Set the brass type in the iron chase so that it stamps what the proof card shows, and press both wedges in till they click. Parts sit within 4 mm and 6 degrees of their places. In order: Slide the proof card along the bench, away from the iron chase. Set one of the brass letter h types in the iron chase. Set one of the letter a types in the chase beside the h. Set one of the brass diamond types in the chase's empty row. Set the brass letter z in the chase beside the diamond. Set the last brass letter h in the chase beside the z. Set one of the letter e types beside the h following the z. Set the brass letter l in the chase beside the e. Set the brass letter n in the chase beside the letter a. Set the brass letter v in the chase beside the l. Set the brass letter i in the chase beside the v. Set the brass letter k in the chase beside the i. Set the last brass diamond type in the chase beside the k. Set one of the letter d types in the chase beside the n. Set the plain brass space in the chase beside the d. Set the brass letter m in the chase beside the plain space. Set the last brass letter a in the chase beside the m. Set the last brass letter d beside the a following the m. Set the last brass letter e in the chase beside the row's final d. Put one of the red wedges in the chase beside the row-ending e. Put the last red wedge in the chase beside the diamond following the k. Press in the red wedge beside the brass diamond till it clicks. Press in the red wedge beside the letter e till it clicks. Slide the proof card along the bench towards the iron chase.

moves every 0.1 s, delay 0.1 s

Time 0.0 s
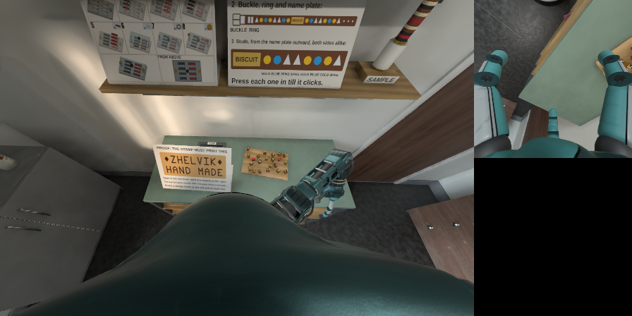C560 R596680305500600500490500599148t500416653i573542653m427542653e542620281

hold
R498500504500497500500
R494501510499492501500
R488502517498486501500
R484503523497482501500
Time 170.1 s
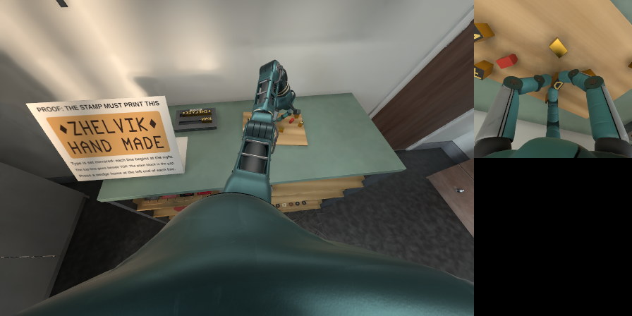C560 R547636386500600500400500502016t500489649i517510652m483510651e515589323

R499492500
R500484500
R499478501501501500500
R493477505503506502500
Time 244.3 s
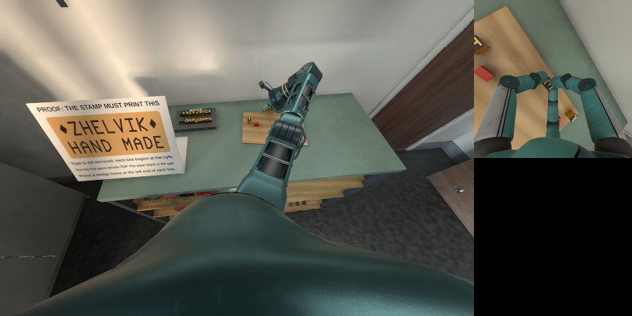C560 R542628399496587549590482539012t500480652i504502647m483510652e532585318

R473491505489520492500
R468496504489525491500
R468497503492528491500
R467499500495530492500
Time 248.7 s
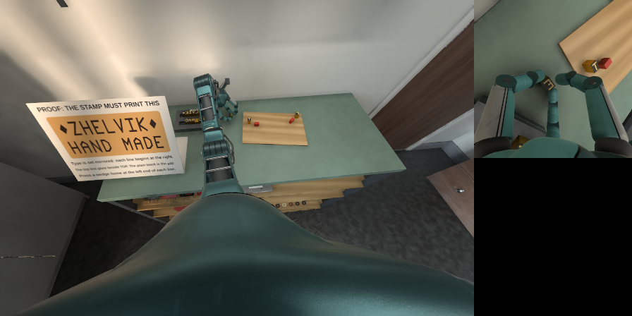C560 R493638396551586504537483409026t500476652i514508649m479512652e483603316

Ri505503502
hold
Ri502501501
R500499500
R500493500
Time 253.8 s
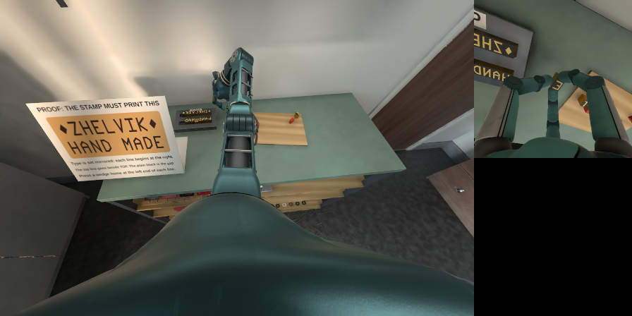C560 R485627396501600508600500494016t500490648i517510652m483510652e500584326

R441490488499494499500
R439493487499494500500
R440496485500495500500
R441498484501495501500
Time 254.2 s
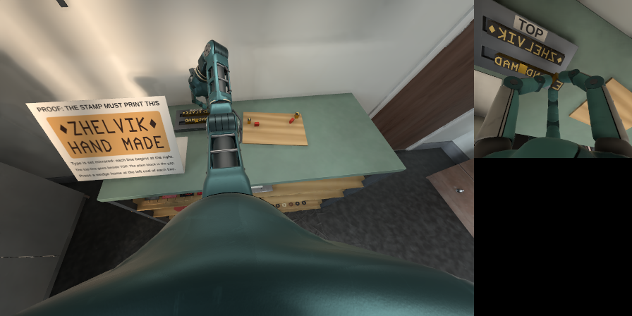C560 R462622392501600507600499502016t500490648i517510652m483510652e487584326

R446502484501496501500
R453504486501497501500
R462507489501498501500
R473511491501498501500
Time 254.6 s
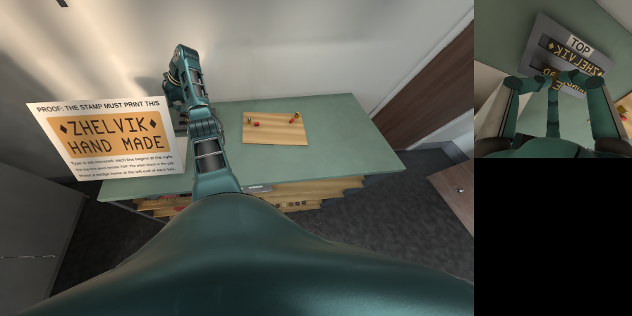C560 R439623386500600508600499508016t500490648i517510652m483510652e475586322

R486513495
R496512498
R500508500
hold
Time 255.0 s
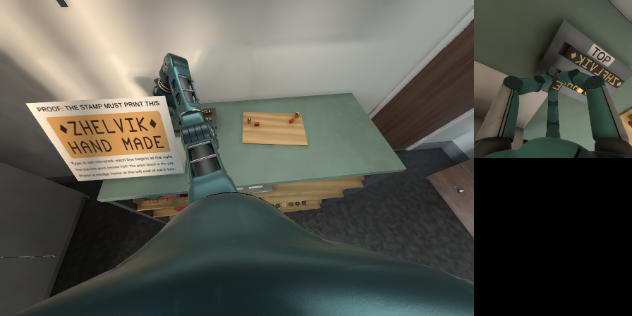C560 R432628383499600509600500510016t500490648i517510652m483510652e471589320

hold
hold
hold
R501504500499500500500
R502508500
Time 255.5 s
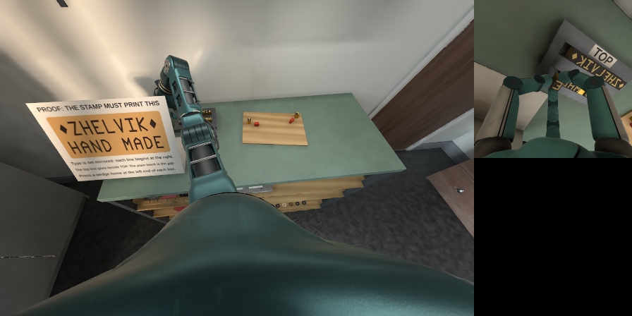C560 R432629383499600509600500510016t500490648i517510652m483510652e471589320

R502510500
R501510500
R501509500
R502506500
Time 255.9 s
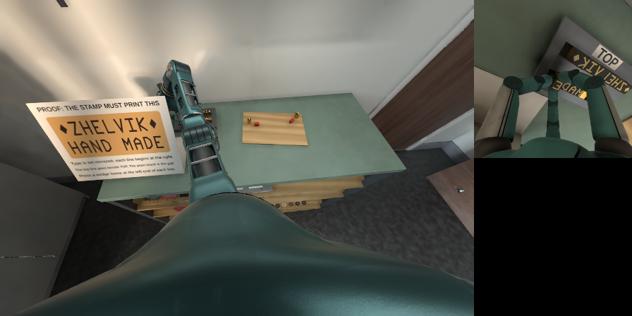C560 R432633383499600508600500510016t500490648i517510652m483510652e472590320

R503504500
R503503501
R501502501
R500501500
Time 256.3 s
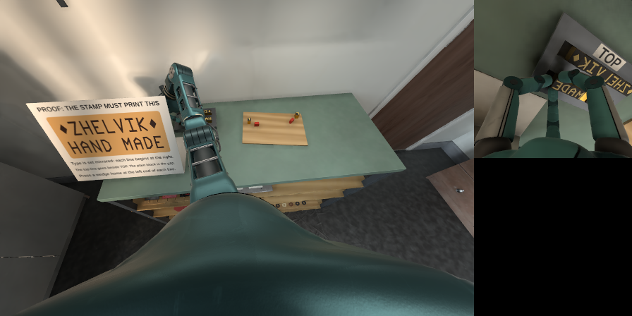C560 R433635383499600508600500510016t500490648i517510651m483510652e472591319

R500501500
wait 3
Rt500499501i490494495m511494495
Rt500494502i495497497m505497497
Rt500488504i502501500m498501500
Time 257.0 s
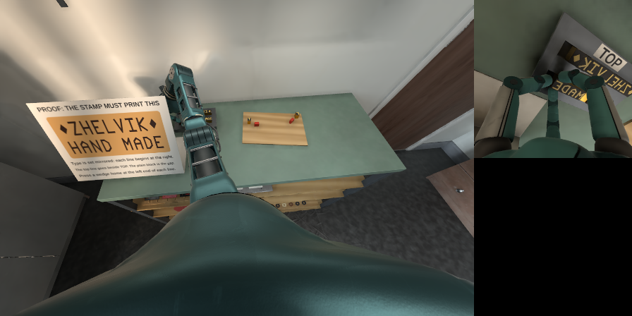C560 R433635383499600508600500510016t500489648i517510652m483510652e472592319

Rt500487504i504502501m496502501
Ri504502501m496503501
Rt500496501i504502501m496502501
Ri502501500
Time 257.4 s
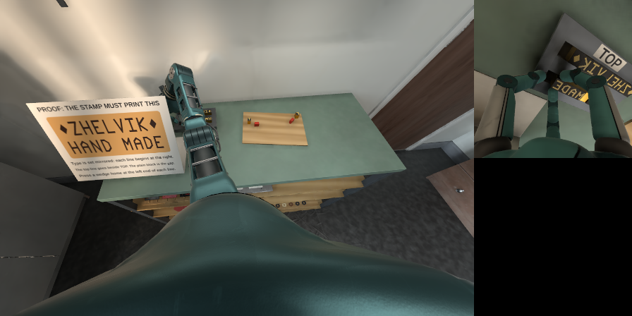C560 R433635383499600508600500510029t500477652i520511652m481511652e472592319

Rm497502500
Ri499500500
Rm497502501
hold
R500496500
R500490500
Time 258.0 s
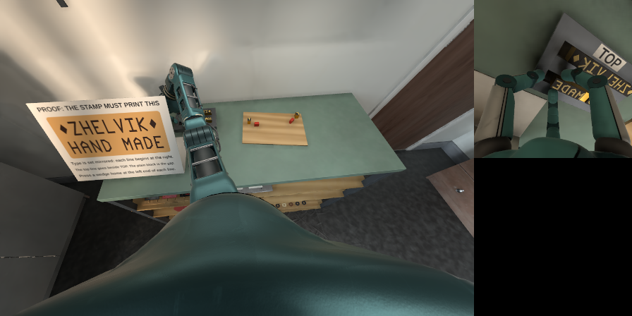C560 R433635383499600508600500510033t500476652i521512652m478513652e472591319

R504483501500502499500m501500500
R511479502499505499500
R524480503499511498500m502499499
R538486505499517498500
